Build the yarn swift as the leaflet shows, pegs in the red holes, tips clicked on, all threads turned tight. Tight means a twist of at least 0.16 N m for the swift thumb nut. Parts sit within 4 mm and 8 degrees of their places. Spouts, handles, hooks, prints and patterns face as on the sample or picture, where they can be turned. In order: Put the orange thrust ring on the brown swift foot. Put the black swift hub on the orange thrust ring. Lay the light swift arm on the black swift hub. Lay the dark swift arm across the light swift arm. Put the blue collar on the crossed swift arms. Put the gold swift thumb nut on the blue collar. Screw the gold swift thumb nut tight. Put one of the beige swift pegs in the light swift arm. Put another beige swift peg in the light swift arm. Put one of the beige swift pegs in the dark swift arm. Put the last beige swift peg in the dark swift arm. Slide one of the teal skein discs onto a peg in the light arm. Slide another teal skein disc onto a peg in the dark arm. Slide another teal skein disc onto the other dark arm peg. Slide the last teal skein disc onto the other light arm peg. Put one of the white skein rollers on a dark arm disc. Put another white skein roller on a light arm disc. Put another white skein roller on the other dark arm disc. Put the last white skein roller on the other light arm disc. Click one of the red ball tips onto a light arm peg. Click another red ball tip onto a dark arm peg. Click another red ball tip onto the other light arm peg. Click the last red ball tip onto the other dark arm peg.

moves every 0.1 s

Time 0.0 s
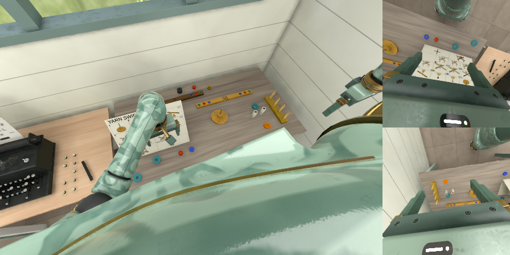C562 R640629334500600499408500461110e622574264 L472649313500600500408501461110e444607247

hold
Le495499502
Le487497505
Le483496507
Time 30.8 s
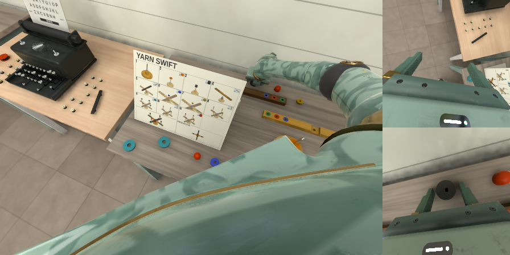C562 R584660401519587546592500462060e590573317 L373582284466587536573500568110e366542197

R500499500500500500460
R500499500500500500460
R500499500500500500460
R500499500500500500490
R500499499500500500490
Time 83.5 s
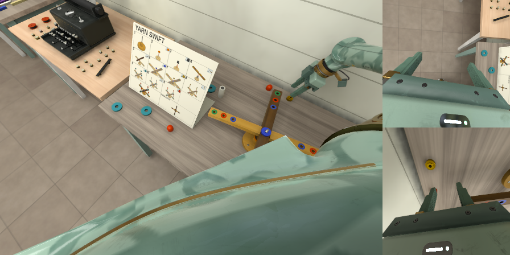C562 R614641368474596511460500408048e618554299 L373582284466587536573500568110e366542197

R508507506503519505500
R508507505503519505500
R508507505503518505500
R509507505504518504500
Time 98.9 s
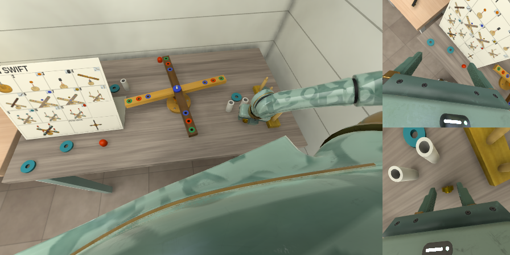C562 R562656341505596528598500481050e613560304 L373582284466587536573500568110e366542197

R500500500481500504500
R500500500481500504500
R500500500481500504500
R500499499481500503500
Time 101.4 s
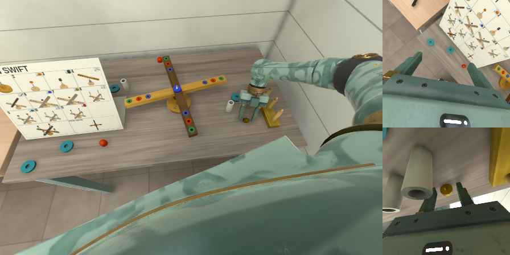C562 R562659341490587451598500481033e595568317 L373582284466587536573500568110e366542197

R500500500500500500467
hold
hold
hold
R498492500503499500500
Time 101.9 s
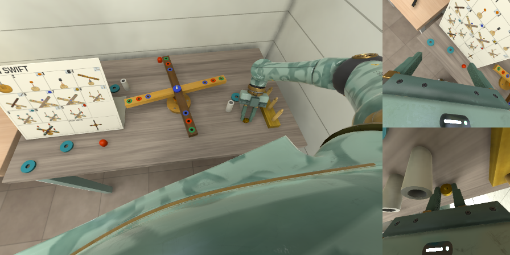C562 R562659341491587451598500481027e595568317 L373582284466587536573500568110e366542197

R494484501506498499500
R486482504510496498500
R479485505514494498500
R474487506517493498500
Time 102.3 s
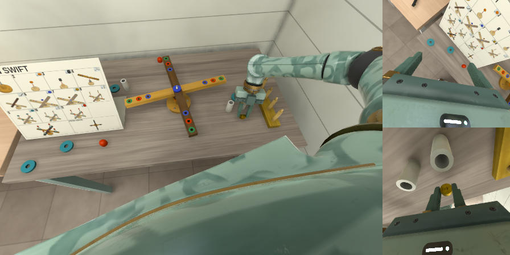C562 R556652342496594467599500488027e600563316 L373582284466587536573500568110e366542197

R473488507518492499500
R472488507518492499500
R472488507517493500500
R472488506517493500500
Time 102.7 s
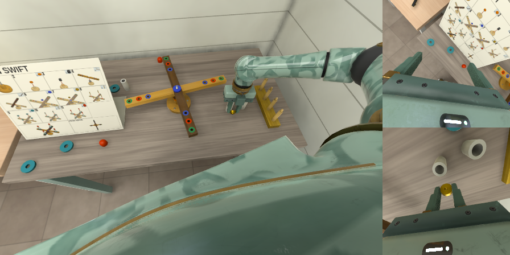C562 R544647346500600492600500499027e600561316 L373582284466587536573500568110e366542197

R472488506518493501500
R471488507518492501500
R471488507518492501500
R471488507518493502500
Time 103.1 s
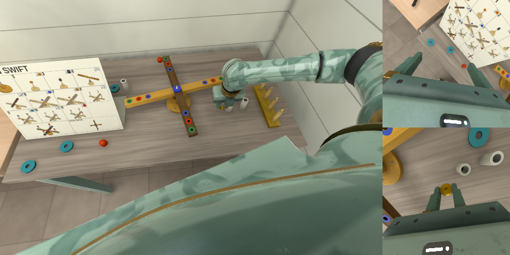C562 R531642349498598519599500511027e597562318 L373582284466587536573500568110e366542197

R471488507517493503500
R471488507517493503500
R470487506518492503500
R470487506518492504500
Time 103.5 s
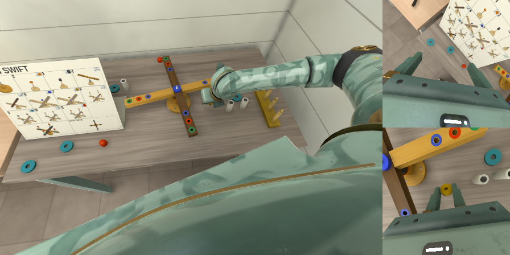C562 R518637352490590543598500522027e593566319 L373582284466587536573500568110e366542197

R470487506517493505500
R470486506517493505500
R470486505517492505500
R469486504517492506500
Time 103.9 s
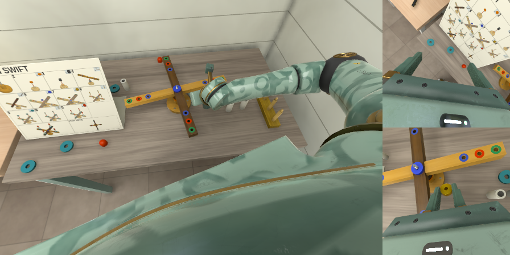C562 R505631354478575562594500533027e588570320 L373582284466587536573500568110e366542197

R469485505517493506500e486509502
R471485505517493507500
R472486504516493507500
R476489502513494506500
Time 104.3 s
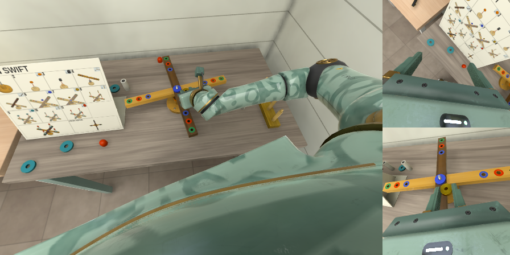C562 R492626356465556575591500542027e582575320 L373582284466587536573500568110e366542197

R482491502509495504500
R491494502505497502500
R498497500502499501500
hold
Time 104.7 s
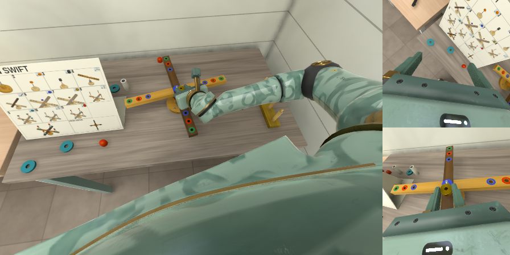C562 R489624357461550577589500546027e580576320 L373582284466587536573500568110e366542197

R500500500
R500500500
R499500501
R496500509
R491501518
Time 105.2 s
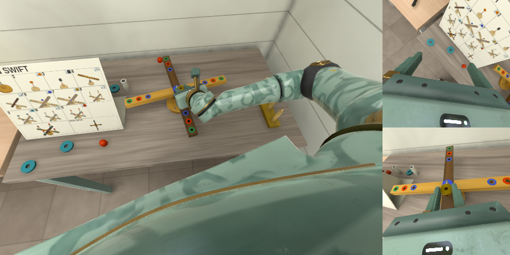C562 R488624359461550577589500546027e579576321 L373582284466587536573500568110e366542197

R489502522
R490504521
R494506513
R498508505
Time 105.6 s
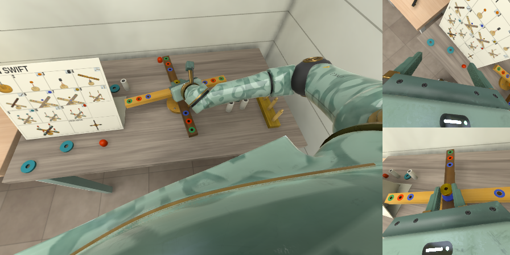C562 R484626367461550577589500546027e574575323 L373582284466587536573500568110e366542197

R500509501
R500509500
hold
hold
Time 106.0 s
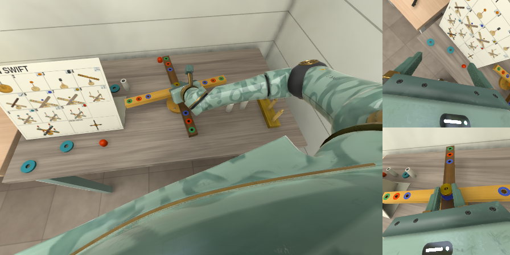C562 R484629367461550577589500546027e573577322 L373582284466587536573500568110e366542197

hold
R501499500500500500521
hold
hold
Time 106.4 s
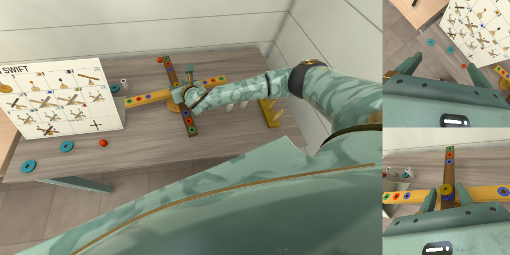C562 R484629367461550577589500546048e573577322 L373582284466587536573500568110e366542197

R500499499499501500500
R500500500494503497500
R500500500487505494500
R500500500484506493500e488486511
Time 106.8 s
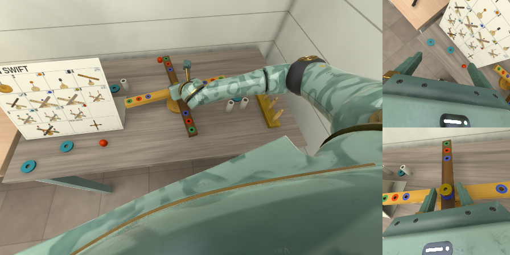C562 R484629367468561572591500541048e572575324 L373582284466587536573500568110e366542197

R500500499484506493500
R500501500484506493500
R500501500483505494500
R501501499483505494500
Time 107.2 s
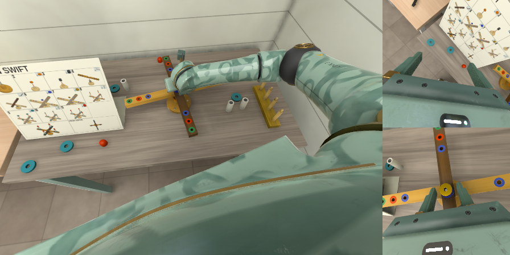C562 R484630367480579557594500533048e566570328 L373582284466587536573500568110e366542197

R500500499483506494500
R500500499483506495500
R500501499483506495500
R501501499483506495500
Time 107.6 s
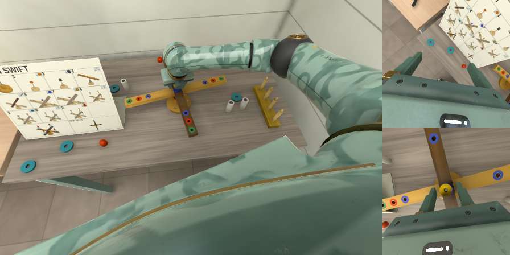C562 R484630367491592537597500525048e559566330 L373582284466587536573500568110e366542197

R500501499483506496500
R500500500483506497500
R500501499483506497500
R500501499483505497500
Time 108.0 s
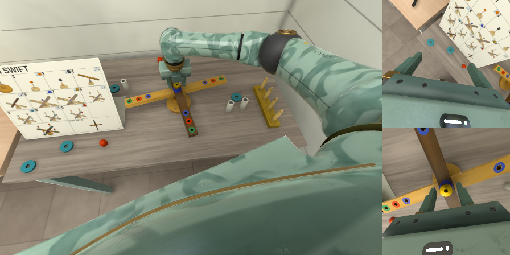C562 R484631367498599513599500516048e551564331 L373582284466587536573500568110e366542197

R500501499484505497500
R500501499490503499500
R500500499496501500500
hold
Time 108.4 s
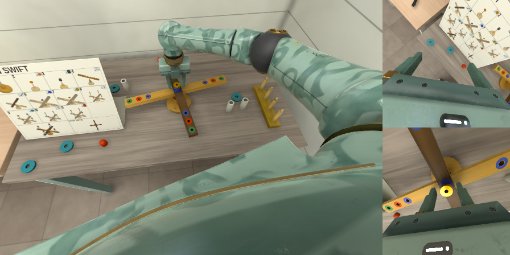C562 R484631367500600500599500512048e546563331 L373582284466587536573500568110e366542197

hold
R500500499500500500460
R500500499500500500460
R501500499500500500460
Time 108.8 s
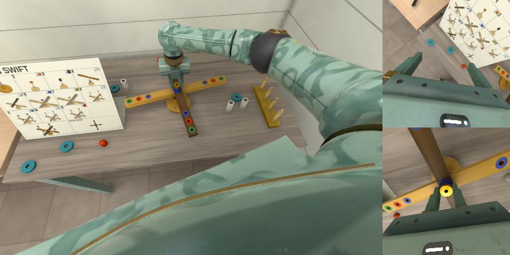C562 R484631367500600500599500512029e546563331 L373582284466587536573500568110e366542197

R500499499500500500490
R500500499500500500490
R500500499500500500490
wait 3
R500500499500523500500
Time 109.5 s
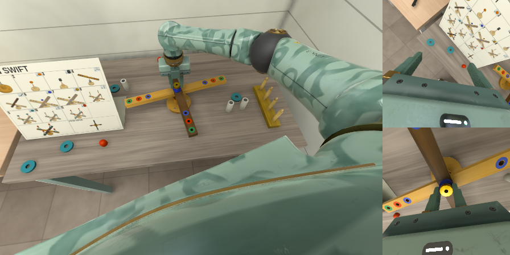C562 R484631367500600500600500509029e546563331 L373582284466587536573500568110e366542197

R500500499500546500500
R500499499500554500500
R500499499500554500500
R500499499500555500500e500493502
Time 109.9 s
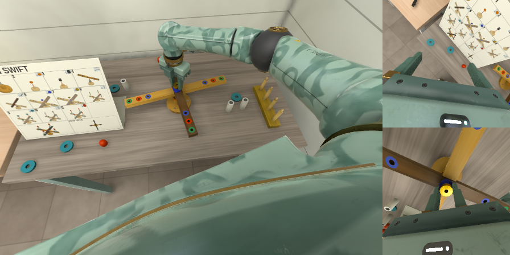C562 R484631366500600500576500435029e546562331 L373582284466587536573500568110e366542197

R500499499499556500500
R500499499499555500500
R500499499500555500500
R500499499499555500500
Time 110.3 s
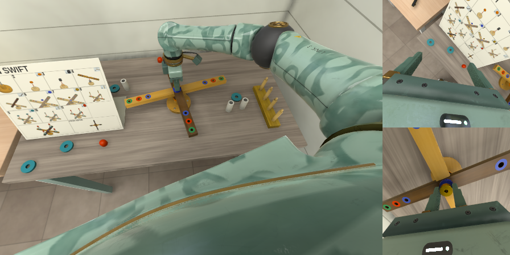C562 R484632367500600501504501400029e546560332 L373582284466587536573500568110e366542197

R500499499499555501500
R500499499500555501500e501494502
R500499499499555500500
R500499499499555500500
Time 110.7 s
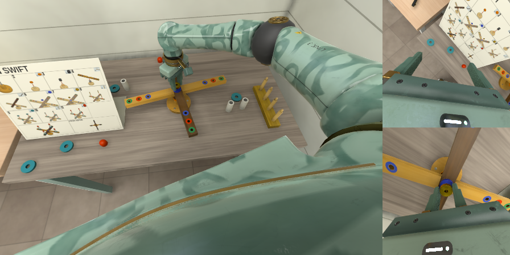C562 R484632366500600500438500422029e545558332 L373582284466587536573500568110e366542197

R500499499500554501500
R500499499500554501500
R500499499499555501500e499492502
R500499499499556501500
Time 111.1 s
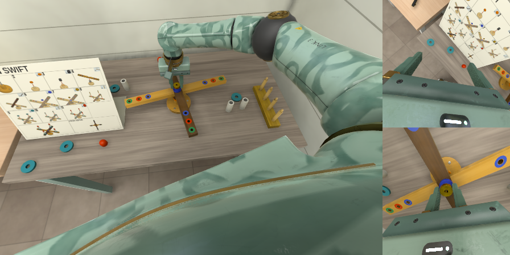C562 R484632367500600500400500502029e545556333 L373582284466587536573500568110e366542197

R500499499500555501500
R500499499500554500500
R500499499500555501500
R500499499500555501500
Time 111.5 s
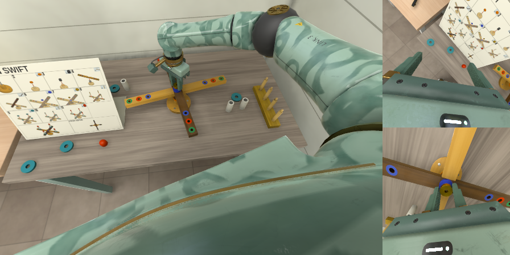C562 R484632366500600500433500574029e544554333 L373582284466587536573500568110e366542197

R500499499499551500500
R500499499500532500500
hold
hold
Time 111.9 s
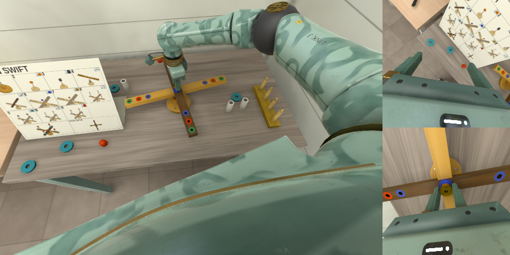C562 R484632366500600500466500594029e544552333 L373582284466587536573500568110e366542197

R501499499500500500500
hold
R501499499500500500510
hold
hold
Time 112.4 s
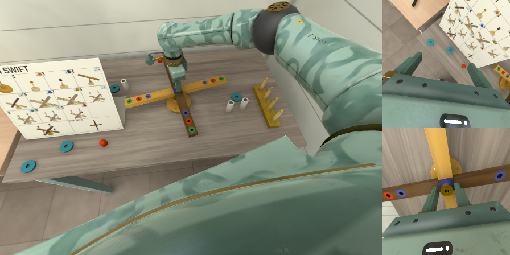C562 R484631366500600500466500594039e544552334 L373582285466587536573500568110e366542197

hold
R500500500500496500500
R500499500500477500500e500499500
R500499500500457500500
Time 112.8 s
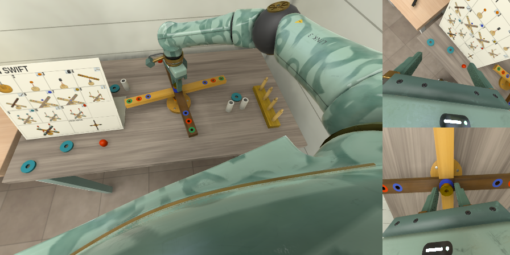C562 R484631367500600500445500584039e544552334 L373582284466587536573500568110e366542197

R500499500500448500500
R501500500500447500500
R501500500500446500500
R500500500501446500500
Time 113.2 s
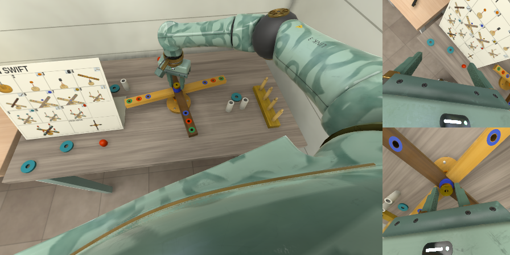C562 R484631367500600500402500520039e545555333 L373582284466587536573500568110e366542197

R500500499501445500500
R500499499500446500500
R501500500500446500500e500502500
R500500500500446500500
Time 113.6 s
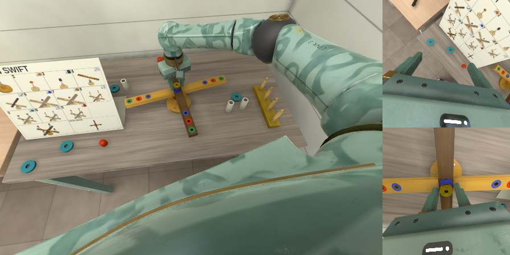C562 R484631367500600500418500443039e545557333 L373582284466587536573500568110e366542197

R500499500501446500500
R500499499501446500500
R501500500500446500500
R500500500500447499500
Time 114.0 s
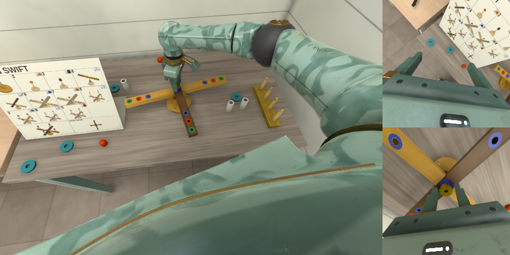C562 R484631367500600500484500401039e546559332 L373582284466587536573500568110e366542197

R500499500501446500500
R500500499501445500500
R501500500500446500500
R500499500500446500500e499501500
